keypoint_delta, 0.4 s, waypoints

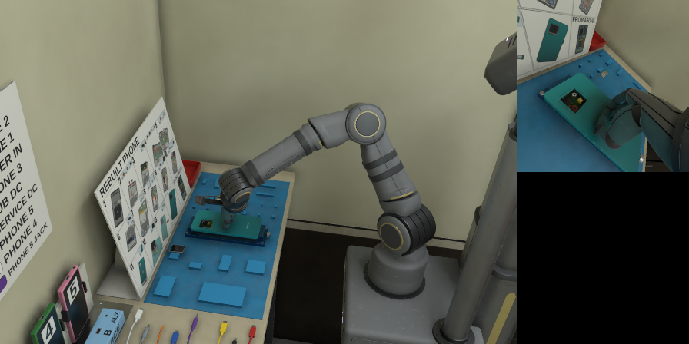R -58 897 1044, -14 98 -11, 12 13 98, 0, tips 16 37 86, 16 48 87, 5 37 58. Base. Camera 928, 2 57 82, 100 -3 0

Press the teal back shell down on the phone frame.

R499485499499498488501501503t499489505i498508507m500500504 B500500500
